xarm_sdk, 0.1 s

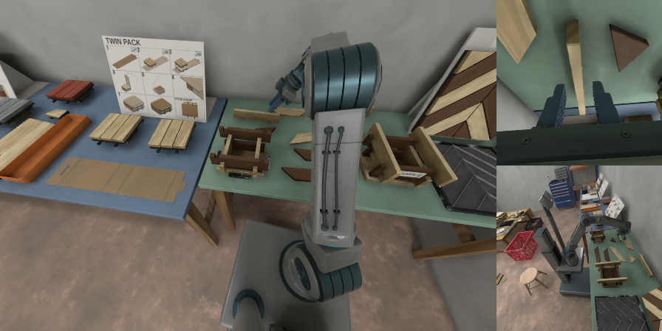R 596 220 883, -4 52 -85, -100 -8 0, 32. Base. Camera -7 168 1320, 54 14 -83, 25 -97 0
arm.set_servo_cartesian([595.9, 219.6, 882.9, -179.7, 31.4, -85.2])
arm.set_gripper_position(244)
base.move(0.0, 0.0, 0.0)

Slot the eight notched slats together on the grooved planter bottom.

arm.set_servo_cartesian([596.1, 223.0, 877.8, -179.6, 30.9, -85.1])
base.move(0.1, 0.0, 0.0)
